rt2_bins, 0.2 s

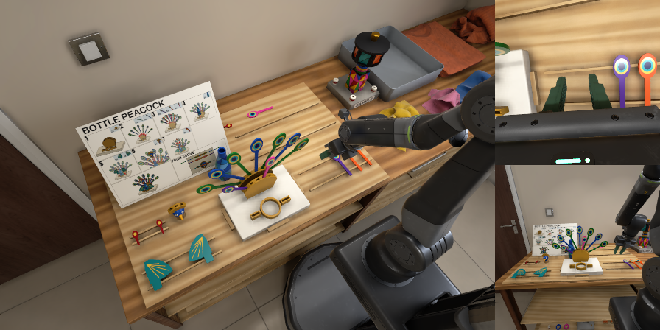R 428 -14 106, 36 14 -92, -1 -99 -15, 32. Base. Camera 62 513 944, 46 -27 -85, -48 -88 2

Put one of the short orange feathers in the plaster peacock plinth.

0 129 87 121 119 175 129 181 128 128 128
